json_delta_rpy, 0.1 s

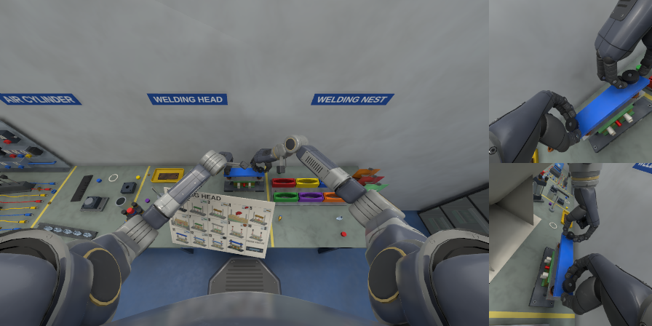R 532 -79 168, 0 -1 -100, 34 94 -1, 25, tips 15 27 124, 24 68 125, 6 67 124, -10 39 59, -22 40 53. L 532 76 172, 0 -1 -100, -99 10 0, 24, tips 17 -27 124, 23 -65 124, 6 -67 125, -10 -42 58, -22 -40 53. Base. Head 0 54. Camera 106 -1 821, 58 0 -81, 0 -100 0

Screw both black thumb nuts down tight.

{"right": {"position": {"x": 0.3, "y": 0.1, "z": -0.1}, "rotation": {"roll": 0.1, "pitch": -0.1, "yaw": 11.5}, "grip": 0.23, "thumb": {"thumb_x": 0.1, "thumb_y": 1.0, "thumb_z": 0.1}, "middle": {"middle_x": 0.0, "middle_y": 0.9, "middle_z": 0.6}, "ring": {"ring_x": 0.0, "ring_y": 0.5, "ring_z": 3.5}, "little": {"little_x": -0.1, "little_y": -0.5, "little_z": 3.0}}, "left": {"position": {"x": 0.3, "y": 0.4, "z": -0.3}, "rotation": {"roll": 0.0, "pitch": 0.1, "yaw": 11.6}, "thumb": {"thumb_x": -1.1, "thumb_y": 1.0, "thumb_z": 0.1}, "ring": {"ring_x": 0.0, "ring_y": 0.5, "ring_z": 4.5}, "little": {"little_x": 0.4, "little_y": 0.5, "little_z": 3.4}}}
